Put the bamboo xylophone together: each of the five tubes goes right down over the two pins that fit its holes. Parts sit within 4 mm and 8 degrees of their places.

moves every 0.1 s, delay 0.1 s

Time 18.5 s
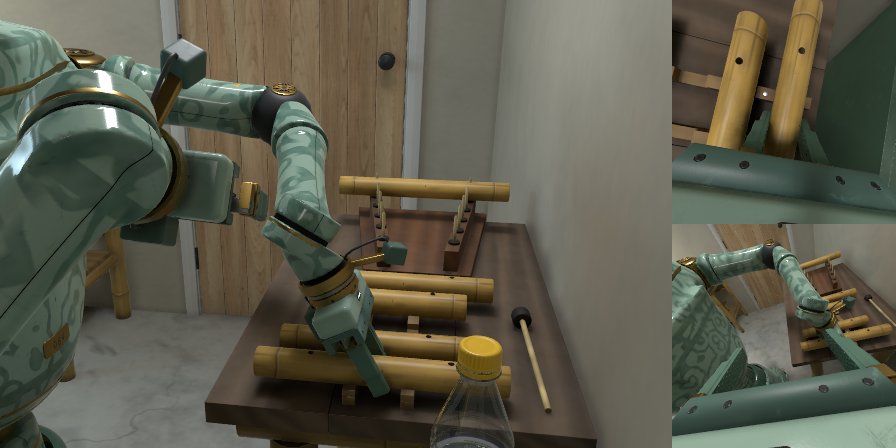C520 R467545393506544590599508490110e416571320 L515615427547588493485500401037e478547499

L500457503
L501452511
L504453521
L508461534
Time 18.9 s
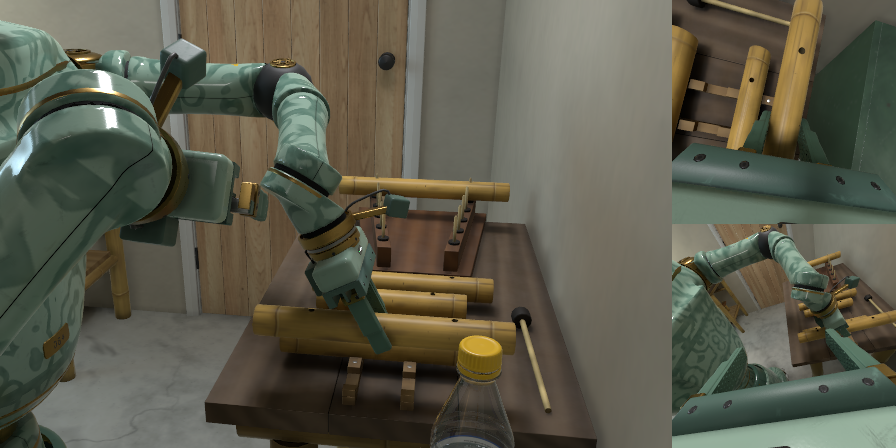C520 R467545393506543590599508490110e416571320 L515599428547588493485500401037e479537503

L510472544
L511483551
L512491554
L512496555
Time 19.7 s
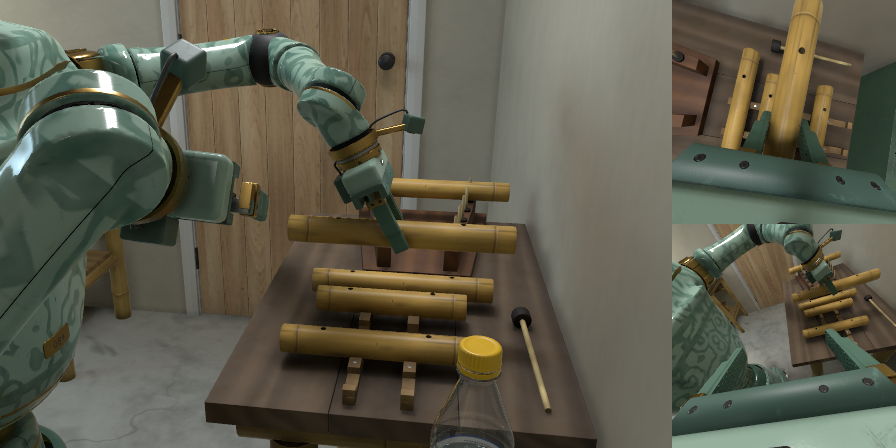C520 R467545393506543590599508490110e416571320 L524585471546588493485500401037e467531543

L512499554
L512499554
L512499554e477500527
L511499554
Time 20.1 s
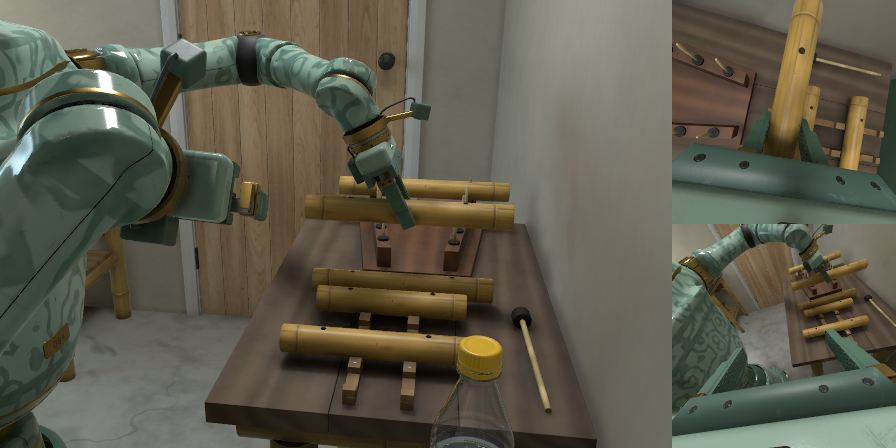C520 R467545393506544590599508490110e416571320 L528585491546588493485500401037e460533553

L511498553
L512498554
L512499554
L512500554
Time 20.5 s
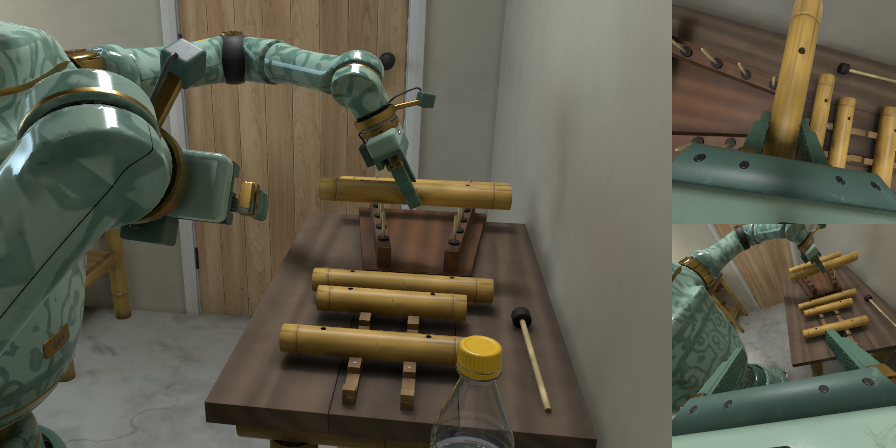C520 R467545393506544590599508490110e416571320 L533585514546589493485500401037e450533562

L511501554
L511502553
L511503550501499499500
L509503541
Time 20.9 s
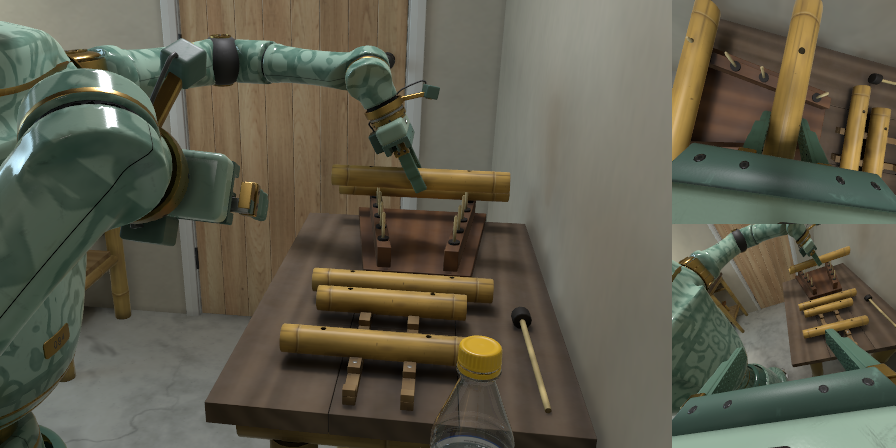C520 R467545393506544590599508489110e416571320 L538586537546589493485500401037e445535566

L506503531
L504501519500500499500
L502500510
L500500505
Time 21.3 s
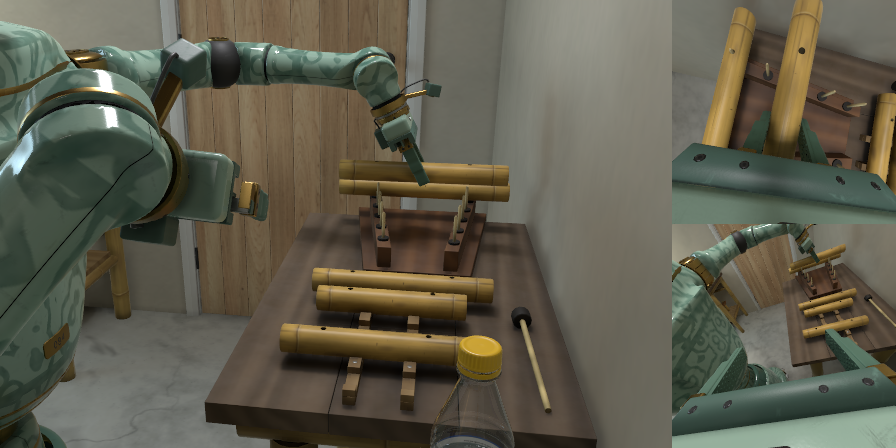C520 R467545393506544590599508489110e416571320 L541588551547588494486500401037e444536567

hold
hold
hold
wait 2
L501499505
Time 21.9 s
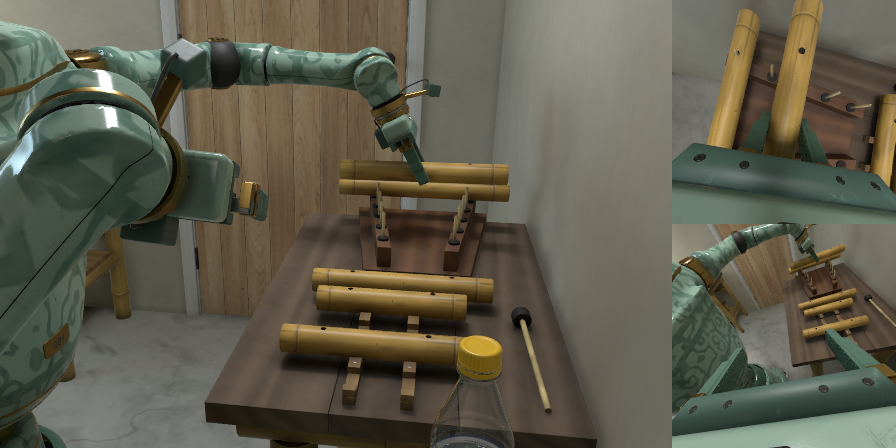C520 R467545393506544590599508490110e416571320 L541588552547588494486501401037e444537567

L502500511
L502501516
L502502518
L501504514
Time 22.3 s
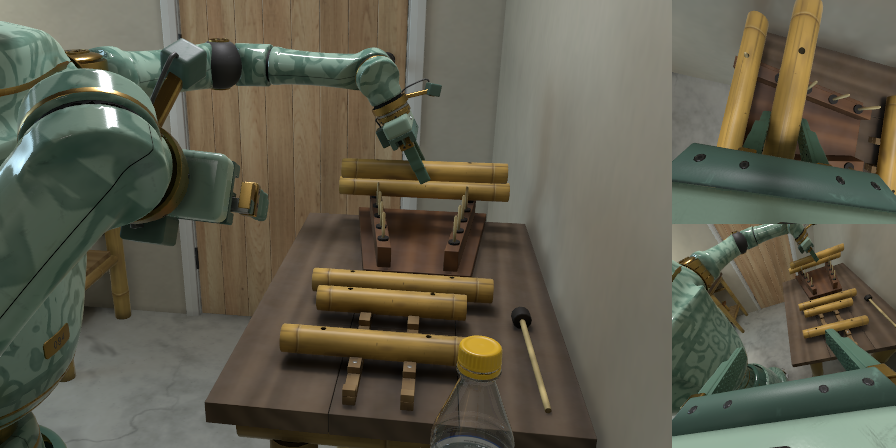C520 R467545393506544590599508490110e416571320 L542589557547588494486500401037e444537567

L501506508e502499499
L500507503
L500508501500500500500
L499511500
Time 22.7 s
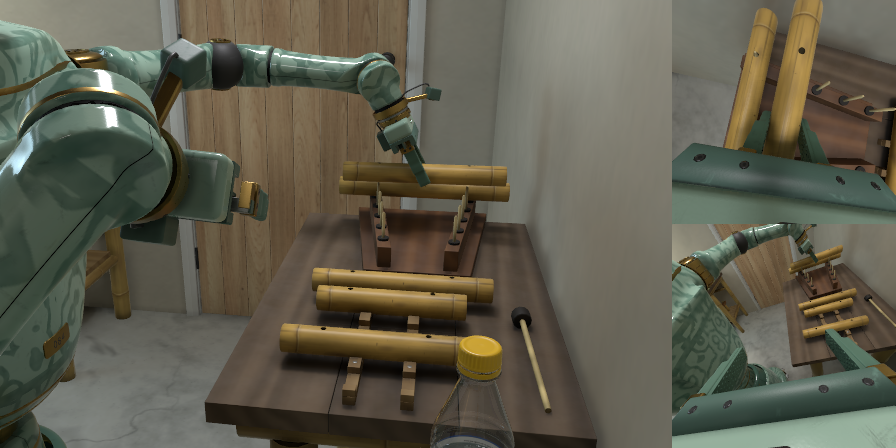C520 R467545393506544590599508490110e416571320 L542592560547588494486501401037e444537567

L499514500
L499517500
L499518500
L499515500
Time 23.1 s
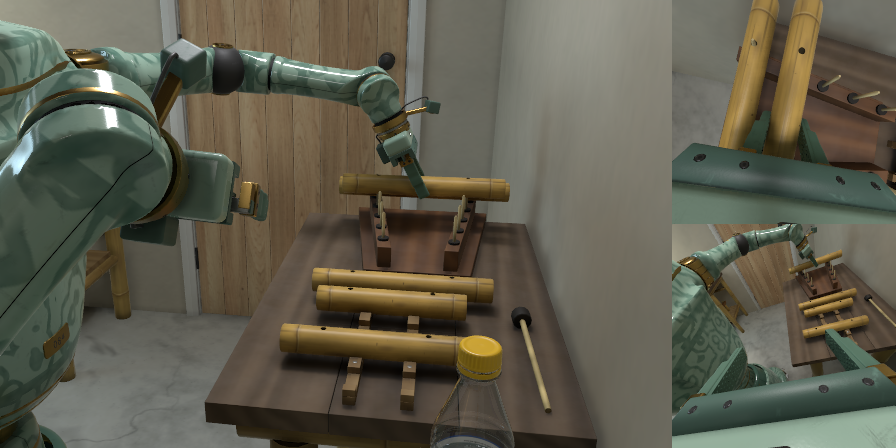C520 R467545393506544590599508490110e416571320 L542598560547588494486501401037e445539566

L499511500
L500507500
L500505500
hold
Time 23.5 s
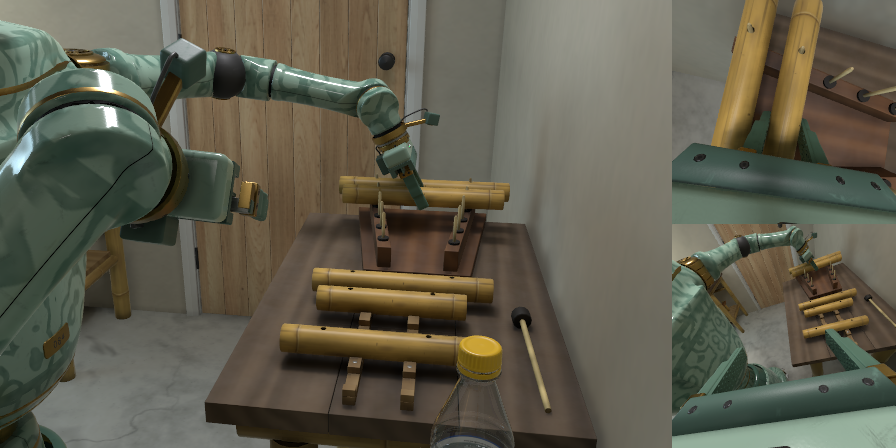C520 R467545393506544590599508490110e416571320 L542603560546588494485501401037e445541566

L499501500
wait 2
L499501500499500500510
L499501500499500500509
hold
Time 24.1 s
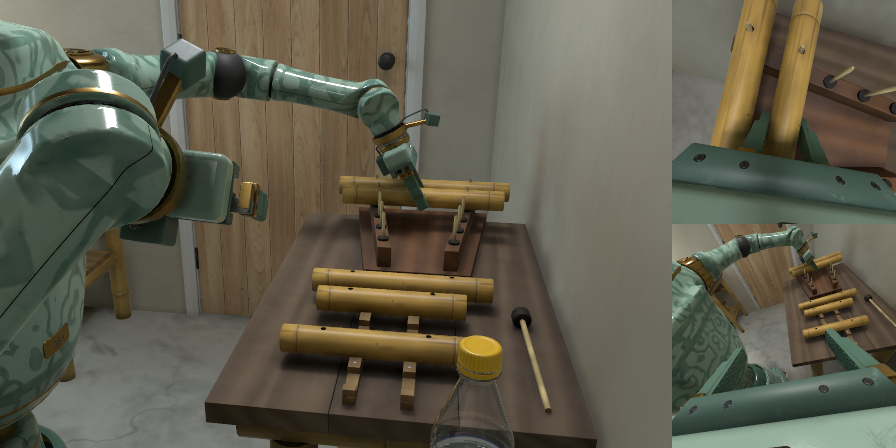C520 R467545393506544590599508490110e416571320 L542604560546589493485500401047e446541566

hold
L500495500
L500488500
L499475499
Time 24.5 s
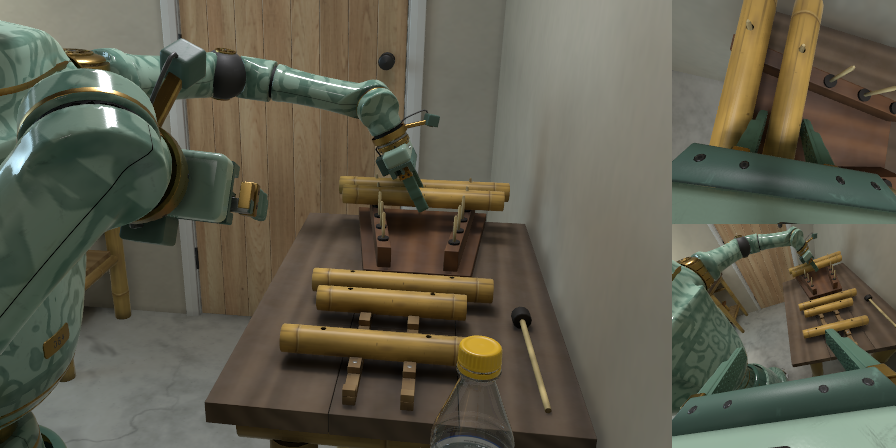C520 R467545393506544590599508490110e416571320 L542602560546588493485500401046e445541566

L498462497
L496459486
L492467469
L488479455501500500503
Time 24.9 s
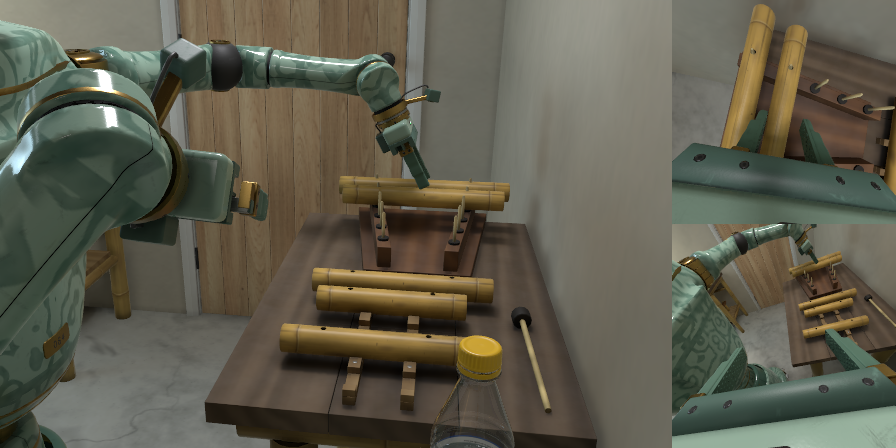C520 R467545393506544590599508490110e416571320 L541590558546588493485500401046e444537567

L487489448
L486498446e504494497
L486504445499500500500
L486508446
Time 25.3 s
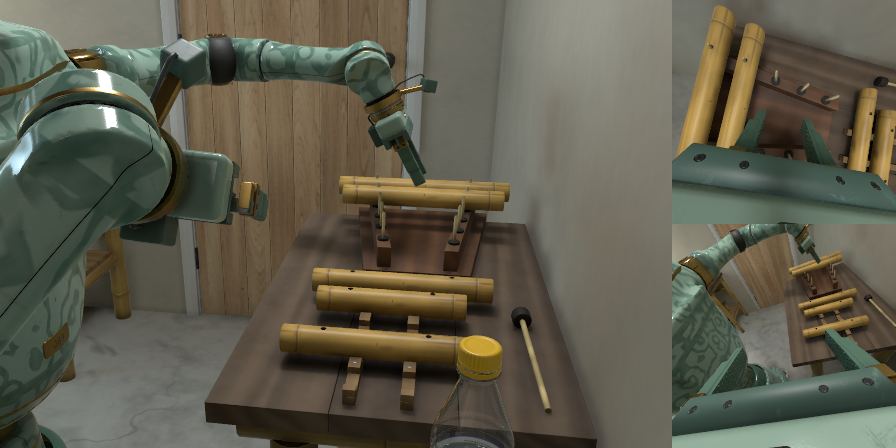C520 R467545393506544590599508490110e416571320 L537584537547588494486501401049e444534567

L486513448
L486516448500500500500
L487519449
L487521451
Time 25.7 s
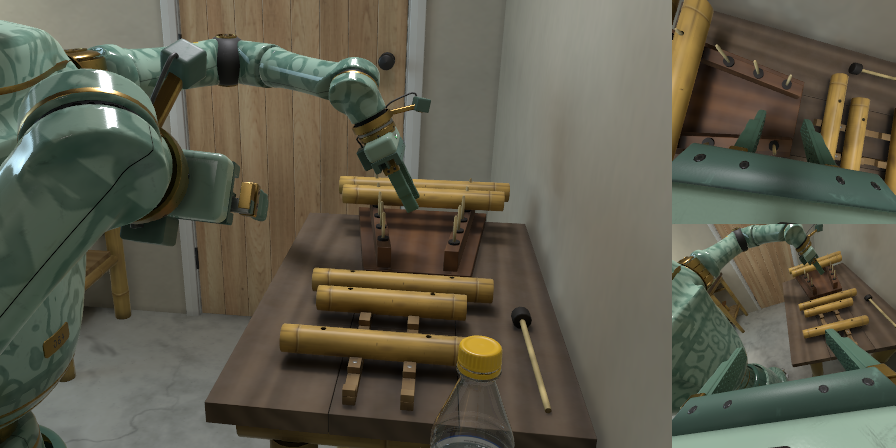C520 R467545393506544590599508490110e416571320 L531590512547588494486501401049e451536561

L487523453
L488522458e520505480
L491518467
L494512478
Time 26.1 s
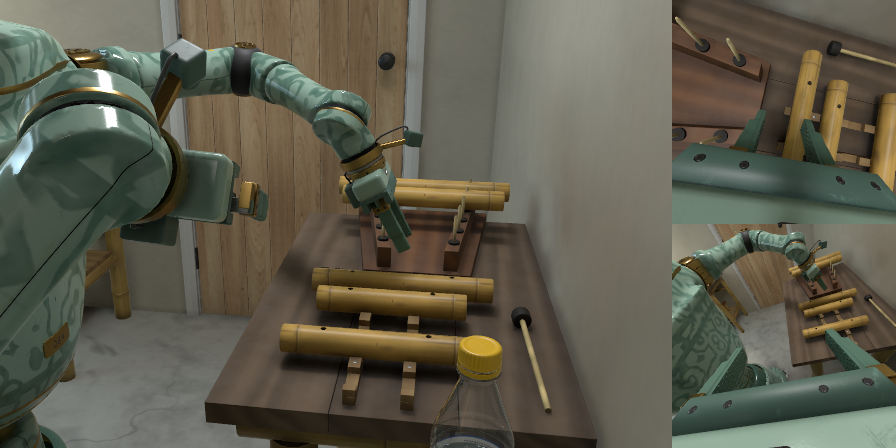C520 R467545393506544590599508490110e416571320 L527599495547588494486500401049e458538555

L496507487
L498503494
hold
hold
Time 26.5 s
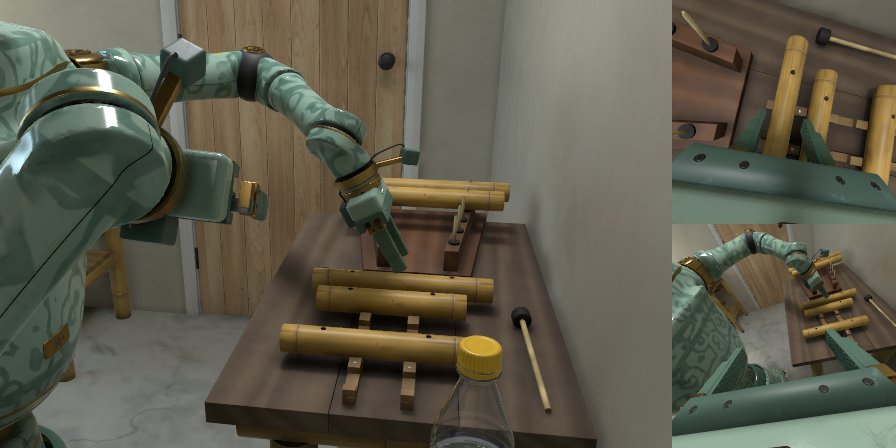C520 R467545393506544590599508490110e416571320 L525603488547588494486500401049e461539551

hold
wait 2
L500507500
L500515500
L500522500
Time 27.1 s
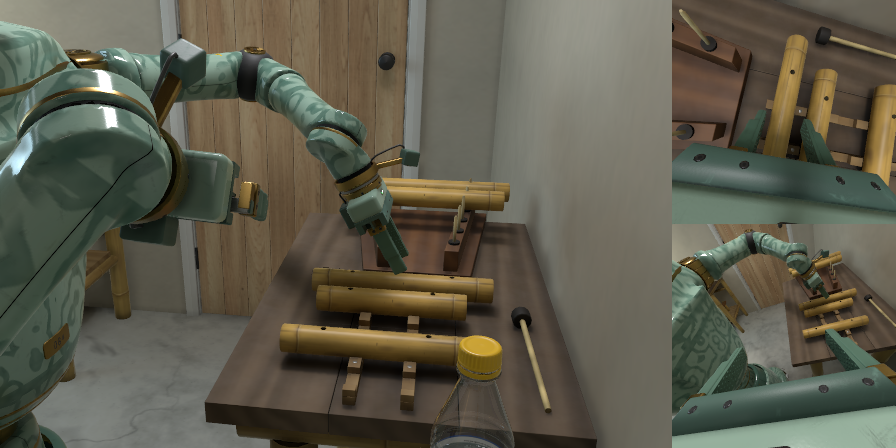C520 R467545393506544590599508490110e416571320 L525604488547588493486500401049e461540551

L500524500
L499521500
L499516501
L499509500
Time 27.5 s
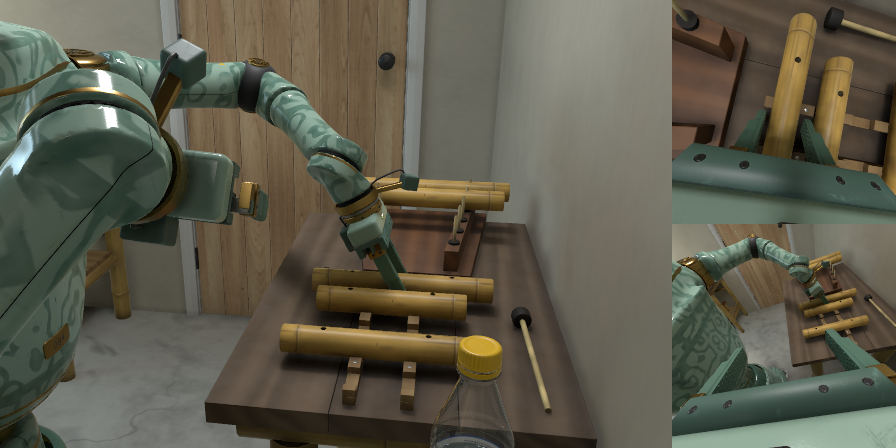C520 R467545393506544590599508490110e416571320 L525613488547588493486500401049e462545550

hold
L500499500
L500499500500500500460
L500499500500500500460
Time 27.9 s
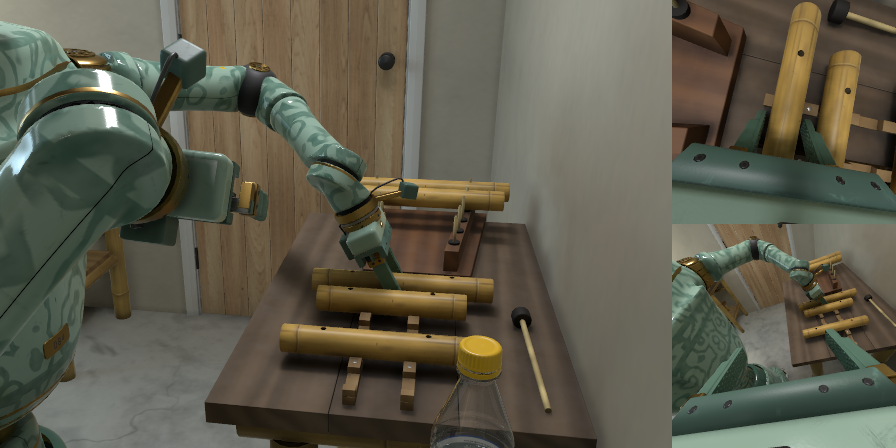C520 R467545393506544590599508490110e416571320 L525616488547588493486500401049e462546550

L499500500500500500460
L499500500500500500490
L499500500500500500490
L500500500500500500490
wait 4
L499493500
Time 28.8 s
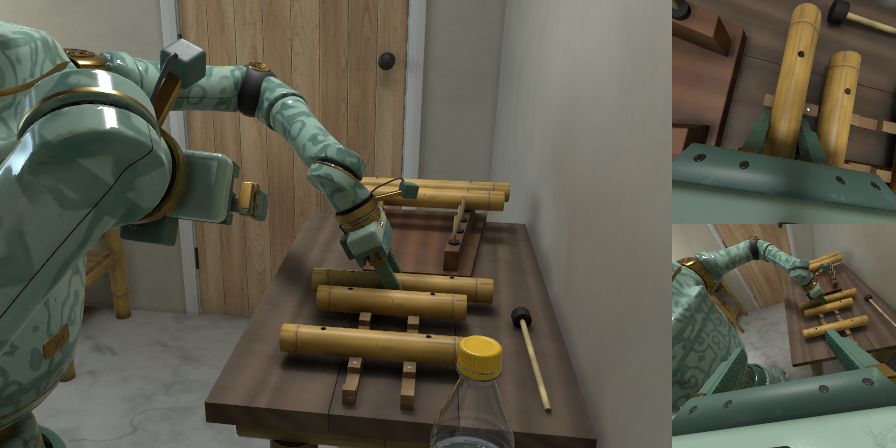C520 R467545393506544590599508490110e416571320 L525616488547588493486500401037e462546550

L499484500
L500470500
L500460502
L501453506e495476507
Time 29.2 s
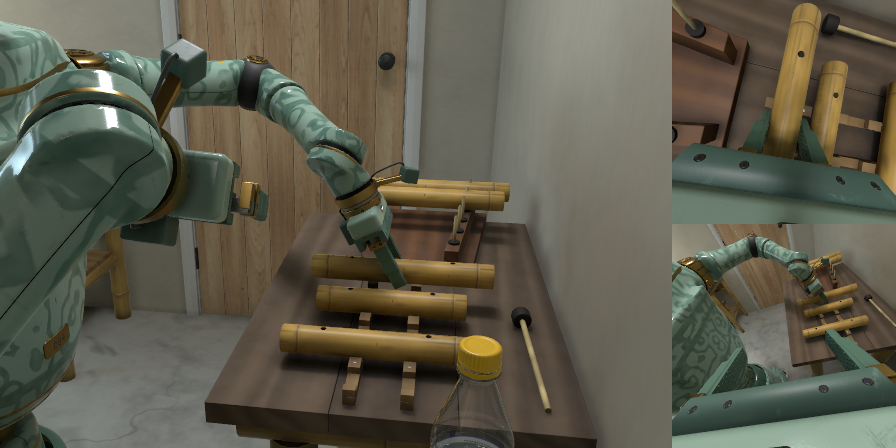C520 R467545393506544590599508490110e416571320 L525605488547588493486500401037e461541551

L503453513e492476510
L507459526e487480514
L510468537
L512479545
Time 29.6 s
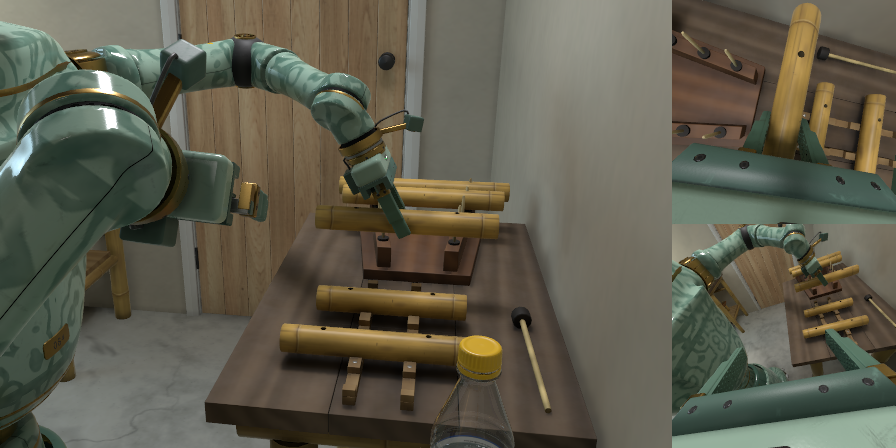C520 R467545393506543590599508490110e416571320 L527589496547588493486500401037e458534555

L512489549
L513496550
L513499551
L513502549
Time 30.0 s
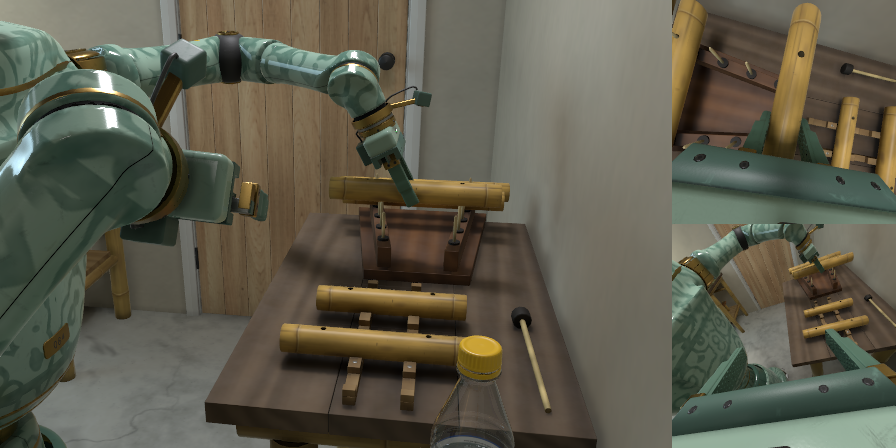C520 R467545393506544590599508490110e416571320 L533585519547588493486500401037e448534564

L512504546
L509504537
L506502527
L504501516
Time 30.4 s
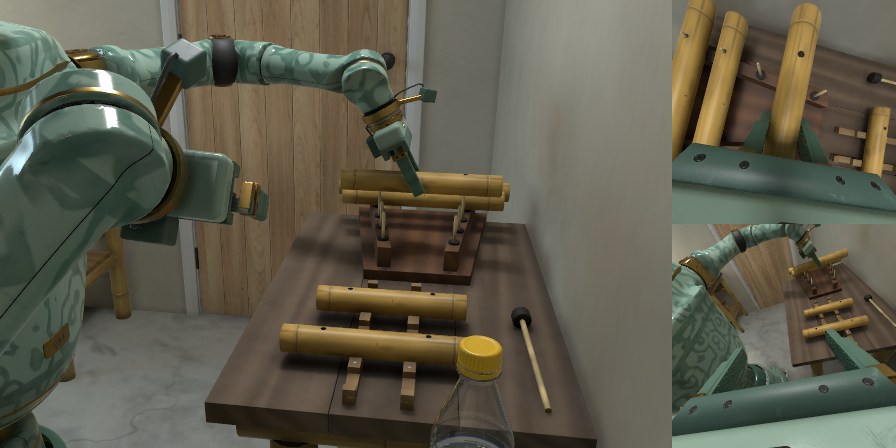C520 R467545393506544590599508489110e416571320 L537587534547588493486500401037e445535566

L502501509
L501500504
hold
L499499500500500499500
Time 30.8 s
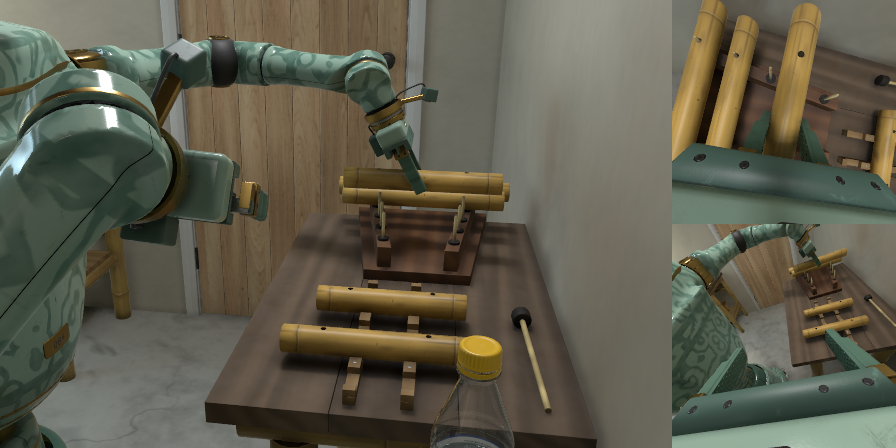C520 R467545393506544590599508490110e416571320 L538588538547588494486500401037e444536567

hold
hold
hold
L500499506
L501500512
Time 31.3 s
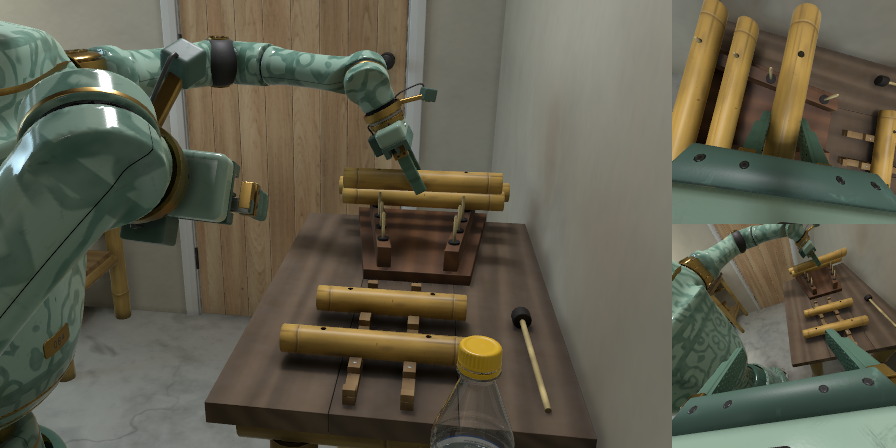C520 R467545393506544590599508490110e416571320 L538588538548588494486500401037e444536567

L502501517
L503503518
L502505514
L501506509
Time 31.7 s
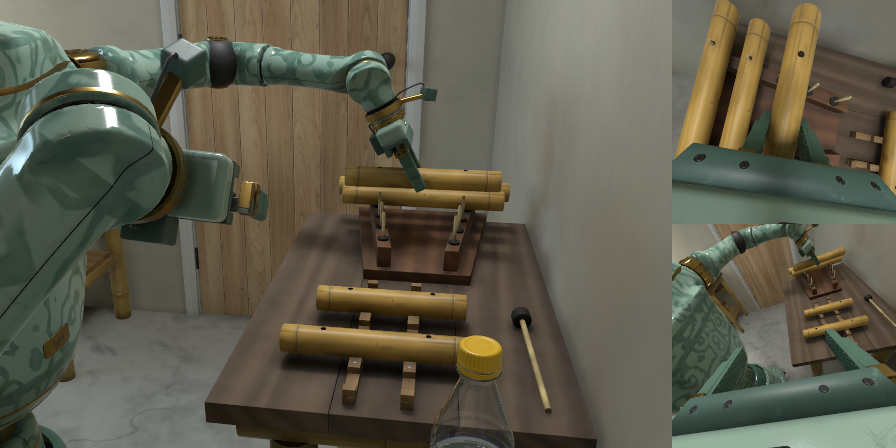C520 R467545393506544590599508490110e416571320 L539589544547588494486500401037e443536568

L500507504
L499508501
L499511499
L500515500
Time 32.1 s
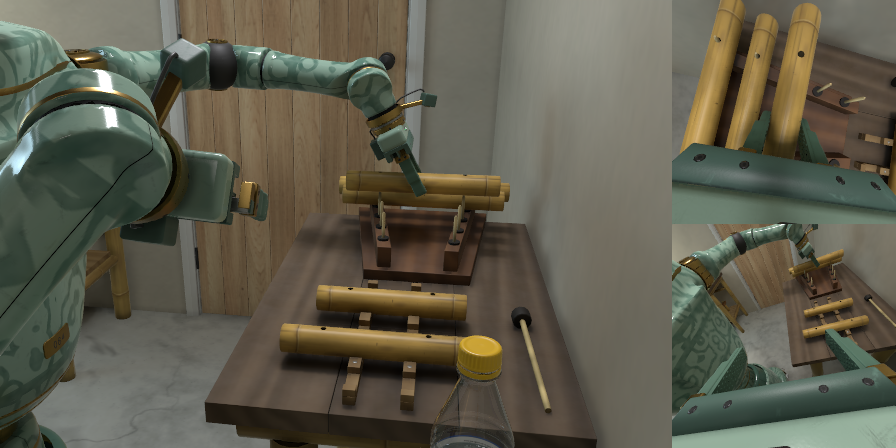C520 R467545393506544590599508490110e416571320 L539592546548588494486500401037e443537568

L500517500
L499518500
L499515500e501501499
L499511500
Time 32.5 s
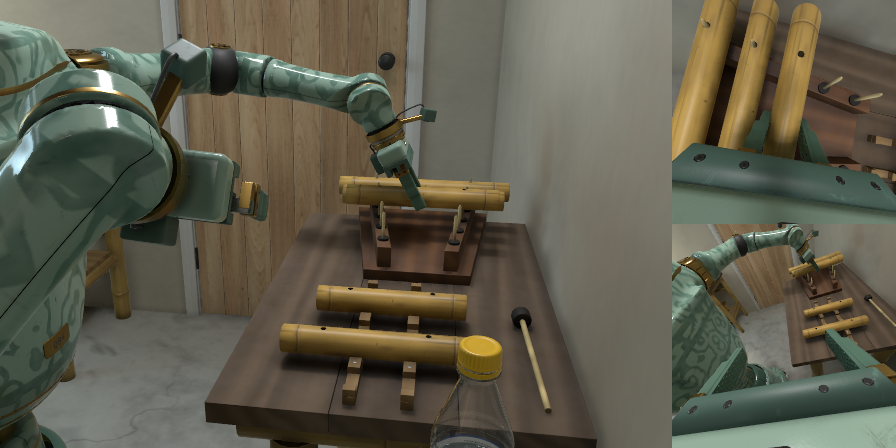C520 R467545393506544590599508490110e416571320 L539599546548588494486501401037e443540567

L499506500
L499505500
hold
hold
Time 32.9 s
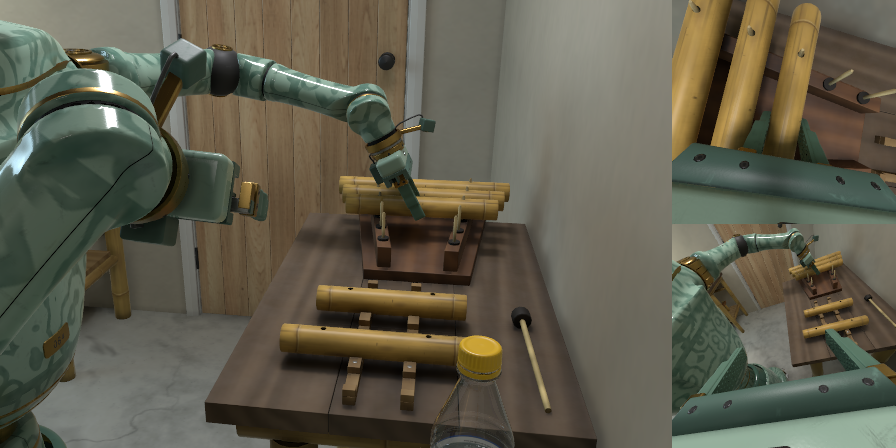C520 R467545393506544590599508490110e416571320 L539603546547588494486501401037e444540567

L500501500500499500510
L500501500500499499509
hold
hold
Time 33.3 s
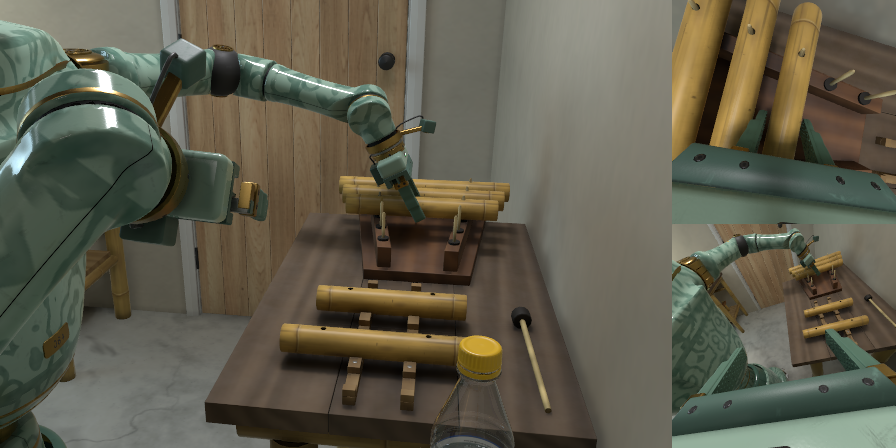C520 R467545393506544590599508490110e416571320 L539604546548588494487501401046e444540567

L499498500
L499492500
L500483500
L499470499
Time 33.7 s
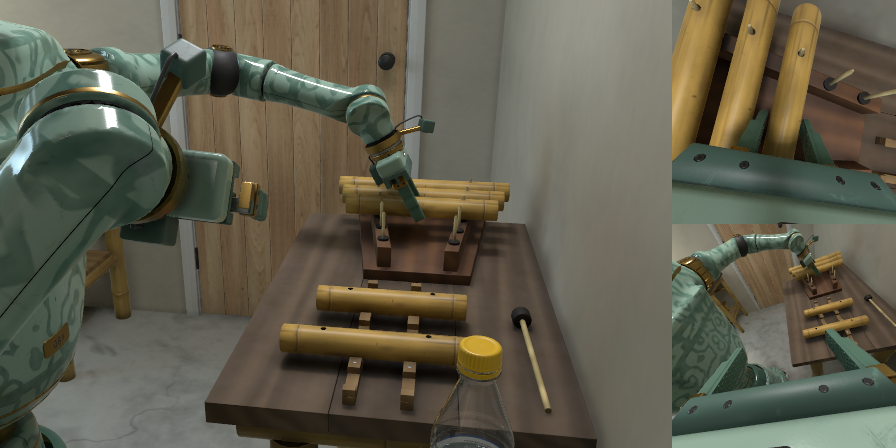C520 R467545393506544590599508490110e416571320 L539602546548587494487501401046e444540567

L498460494
L494462479500501501500
L490471463
L488483452500500501500
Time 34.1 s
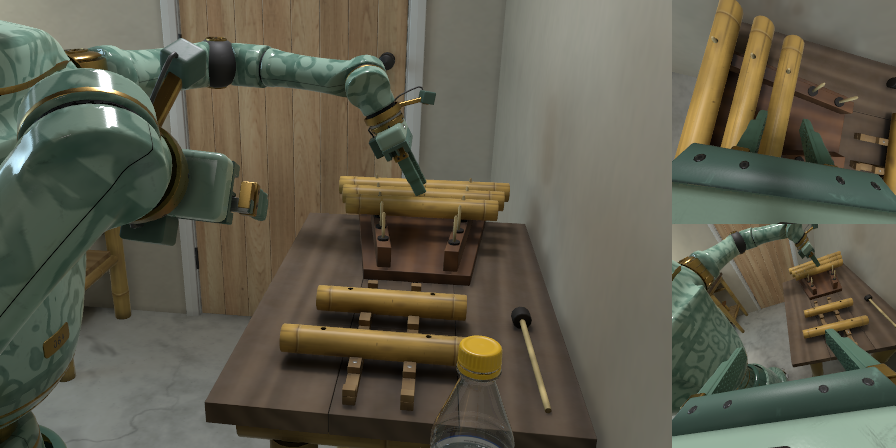C520 R467545393506544590599508490110e416571320 L538588543548588494486501401046e443536568

L487493448500500501503
L486498448500500502500e515494489
L485500447e518493486
L486500447
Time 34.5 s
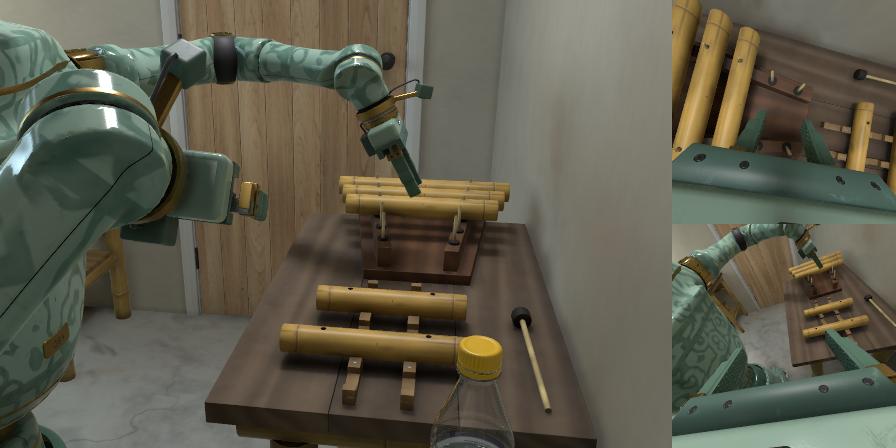C520 R467545393506544590599508490110e416571320 L532584519546588494486501401049e449533563

L486501447500501501500
L486504448
L486507448
L486509448500500501500
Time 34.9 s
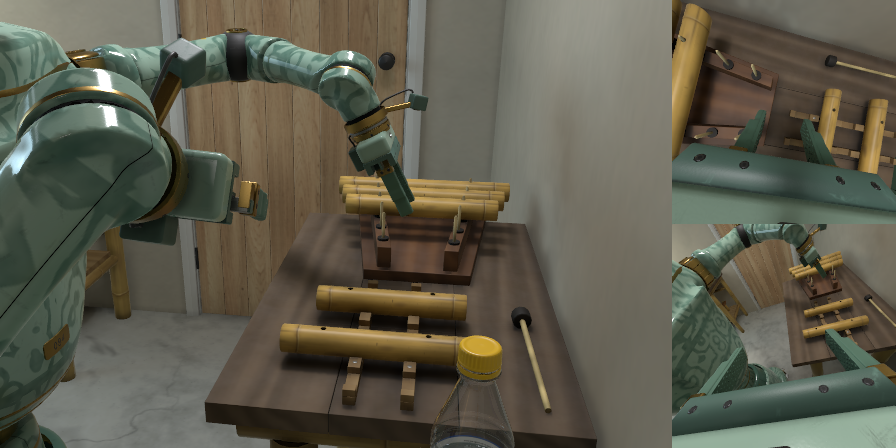C520 R467545393506544590599508490110e416571320 L527585496546589494486501401049e458532555

L486511449
L487513449e523502468
L487515450e522502465
L487517450
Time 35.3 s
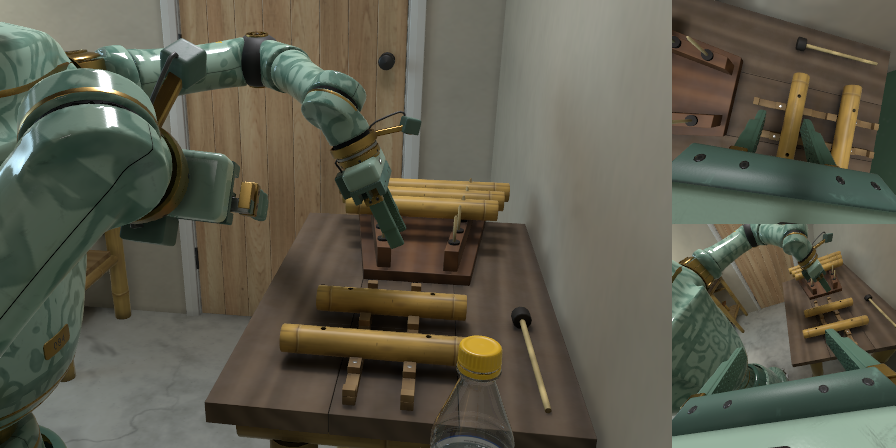C520 R467545393506544590599508490110e416571320 L522590477545589494486501401049e466533545

L487518451
L487519452
L488517455
L489514463
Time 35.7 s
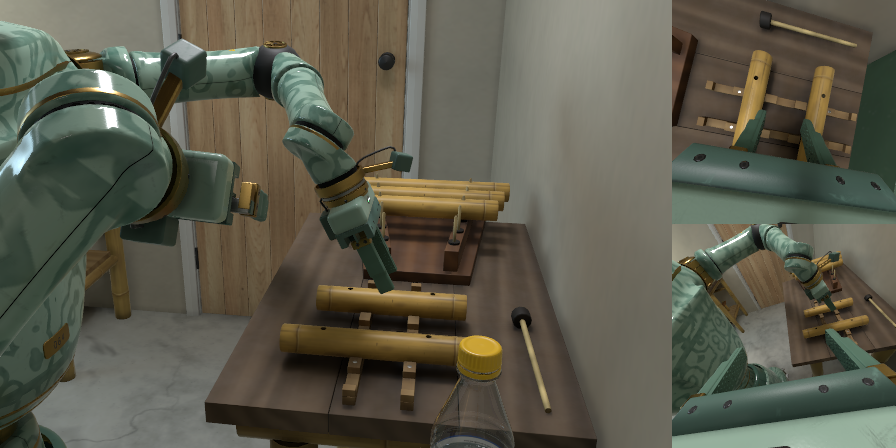C520 R467545393506544590599508490110e416571320 L517597456545589494486501401049e474536528

L492510473
L495507483
L497503490
hold
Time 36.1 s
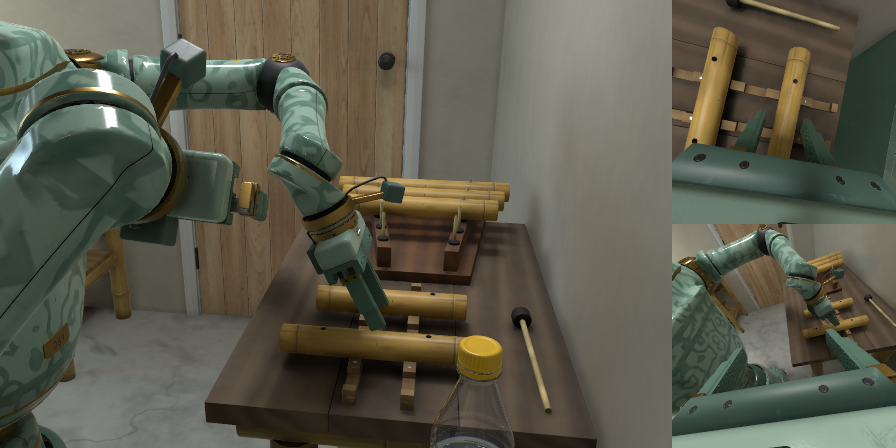C520 R467545393506544590599508490110e416571320 L514603443545589494486501401049e477539516

hold
hold
hold
hold
L500507499
